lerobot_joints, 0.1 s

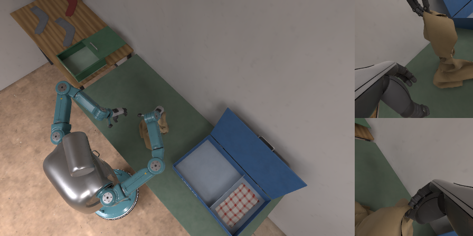R joints 106 16 -85 74 73 -73 43, 603 -24 356, 0 0 -100, 95 31 0, 0, tips 17 39 124, 21 57 124, 5 51 127. L joints 115 51 -100 136 65 -82 88, 420 170 292, 0 0 -100, -100 0 0, 60, tips 15 -9 125, 21 -84 126, 4 -84 125. Torso joints 341. Base. Camera 186 -545 1827, 31 26 -91, 72 -69 4
{"right_j1.pos": 106.1, "right_j2.pos": 15.6, "right_j3.pos": -84.5, "right_j4.pos": 74.5, "right_j5.pos": 72.9, "right_j6.pos": -72.8, "right_j7.pos": 43.3, "right_grip.pos": 0, "right_thumb_x.pos": 16.7, "right_thumb_y.pos": 39.2, "right_thumb_z.pos": 124.3, "right_index_x.pos": 21.1, "right_index_y.pos": 57.2, "right_index_z.pos": 123.8, "right_middle_x.pos": 5.1, "right_middle_y.pos": 50.9, "right_middle_z.pos": 126.7, "left_j1.pos": 114.8, "left_j2.pos": 51.3, "left_j3.pos": -99.7, "left_j4.pos": 136.3, "left_j5.pos": 65.1, "left_j6.pos": -82.2, "left_j7.pos": 87.7, "left_grip.pos": 63, "left_thumb_x.pos": 15.3, "left_thumb_y.pos": -8.8, "left_thumb_z.pos": 124.7, "left_index_x.pos": 21.3, "left_index_y.pos": -84.1, "left_index_z.pos": 125.6, "left_middle_x.pos": 4.0, "left_middle_y.pos": -84.4, "left_middle_z.pos": 125.1, "t1.pos": 341.3, "forward.pos": 0.0, "left.pos": 0.0, "turn_left.pos": 0.0}

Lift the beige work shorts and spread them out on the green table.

{"right_j1.pos": 108.6, "right_j2.pos": 13.3, "right_j3.pos": -82.3, "right_j4.pos": 69.5, "right_j5.pos": 75.4, "right_j6.pos": -74.9, "right_j7.pos": 39.2, "right_grip.pos": 0, "right_thumb_x.pos": 18.7, "right_thumb_y.pos": 69.2, "right_thumb_z.pos": 109.6, "right_index_x.pos": 19.6, "right_index_y.pos": 42.8, "right_index_z.pos": 117.6, "right_middle_x.pos": 5.0, "right_middle_y.pos": 36.7, "right_middle_z.pos": 118.6, "left_j1.pos": 114.8, "left_j2.pos": 51.3, "left_j3.pos": -99.7, "left_j4.pos": 136.4, "left_j5.pos": 65.1, "left_j6.pos": -82.2, "left_j7.pos": 87.7, "left_grip.pos": 63, "left_thumb_x.pos": 15.4, "left_thumb_y.pos": -8.9, "left_thumb_z.pos": 124.7, "left_index_x.pos": 21.3, "left_index_y.pos": -83.9, "left_index_z.pos": 125.6, "left_middle_x.pos": 4.0, "left_middle_y.pos": -84.6, "left_middle_z.pos": 125.1, "t1.pos": 341.4, "forward.pos": 0.1, "left.pos": -0.1, "turn_left.pos": 0.0}
